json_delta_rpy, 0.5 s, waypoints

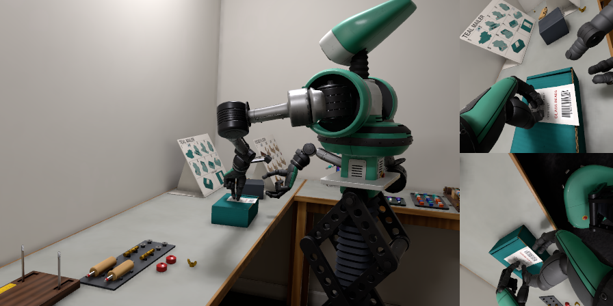R 379 -148 933, 81 52 -27, -23 -14 -96, 50, tips 15 15 124, 24 79 125, 6 79 125, -10 40 66, -21 39 60. L 470 -68 885, 2 -1 -100, -74 67 -2, 8, tips 15 -35 124, 24 -58 125, 6 -59 125, -10 -40 66, -21 -39 60. Base. Camera -356 1412 1292, 50 -85 -14, -86 -51 5

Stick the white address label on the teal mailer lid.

{"right": {"position": {"x": 6.3, "y": 34.4, "z": -6.9}, "rotation": {"roll": -8.1, "pitch": 12.5, "yaw": 0.7}, "thumb": {"thumb_x": 0.1, "thumb_y": 0.9, "thumb_z": -0.3}, "index": {"index_x": -0.3, "index_y": 0.7, "index_z": -0.2}, "middle": {"middle_x": 0.0, "middle_y": -0.4, "middle_z": -0.4}, "ring": {"ring_x": 0.0, "ring_y": 0.1, "ring_z": -0.3}, "little": {"little_x": 0.3, "little_y": 0.0, "little_z": 0.0}}, "left": {"position": {"x": 0.1, "y": 29.0, "z": 11.9}, "rotation": {"roll": 0.0, "pitch": -0.1, "yaw": 0.0}, "grip": 0.09, "thumb": {"thumb_x": -1.2, "thumb_y": 0.4, "thumb_z": 0.2}, "index": {"index_x": 0.1, "index_y": 0.1, "index_z": 0.6}, "middle": {"middle_x": 0.1, "middle_y": -0.6, "middle_z": 0.7}, "ring": {"ring_x": -0.2, "ring_y": 0.0, "ring_z": 0.3}, "little": {"little_x": 0.0, "little_y": 0.6, "little_z": -0.6}}, "base": {"forward": 0.2, "left": 0.0, "turn_left": 0.0}}
